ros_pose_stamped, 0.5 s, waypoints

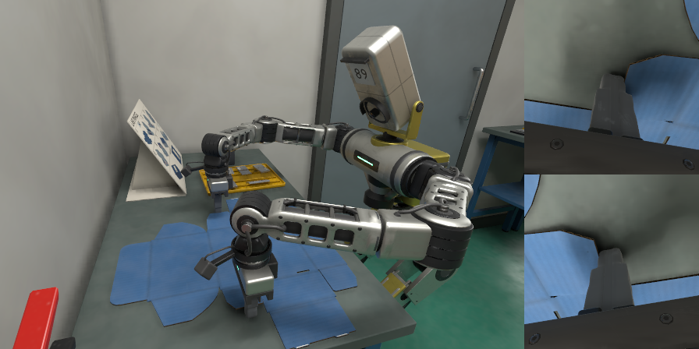R 545 -86 815, 0 0 -100, -1 -100 0, 0. L 547 294 815, 0 0 -100, 0 -100 0, 0. Base. Camera 661 690 1269, -29 -87 -39, -95 30 3
right_pose: {position: {x: 0.5449, y: -0.0861, z: 0.8152}, orientation: {x: 1.000, y: -0.006, z: -0.001, w: 0.001}}
right_gripper: {position: 0.0000}
left_pose: {position: {x: 0.5468, y: 0.2941, z: 0.8148}, orientation: {x: -1.000, y: 0.002, z: 0.000, w: 0.001}}
left_gripper: {position: 0.0000}
base: {forward: 0.0000, left: 0.0000, turn_left: 0.000}

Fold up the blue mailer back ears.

right_pose: {position: {x: 0.5459, y: -0.0477, z: 0.8599}, orientation: {x: 1.000, y: -0.001, z: 0.000, w: -0.001}}
left_pose: {position: {x: 0.5467, y: 0.2547, z: 0.8602}, orientation: {x: -1.000, y: 0.003, z: -0.001, w: -0.002}}
base: {forward: -0.0002, left: 0.0000, turn_left: 0.000}
